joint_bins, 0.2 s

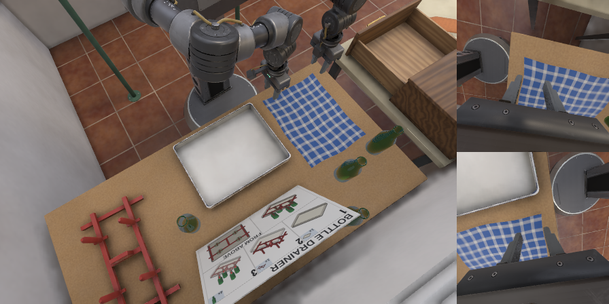R joints 100 0 -109 107 -69 4 111, 426 -12 900, 0 0 -100, -100 8 0, 44. L joints 110 25 -126 121 -57 2 87, 442 200 900, 0 0 -100, 100 -8 0, 44. Torso joints 722. Base. Camera 786 -405 1678, -31 15 -94, 57 82 -5

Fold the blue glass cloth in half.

118 125 122 121 131 119 123 101 113 129 130 121 126 118 121 101 126 128 128 128
